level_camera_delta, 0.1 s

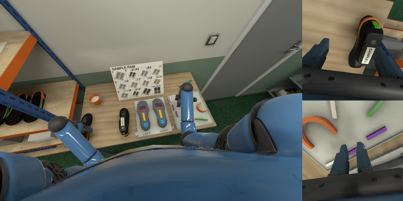R 228 778 411, 0 100 0, -21 0 -98, 20. L -450 710 170, -8 99 8, -98 -6 -18, 94. Base. Head -10 60. Camera 852, 0 87 50, 100 0 0

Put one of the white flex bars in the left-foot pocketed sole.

R548506504500510499500 L500500500 B500500500 E499500
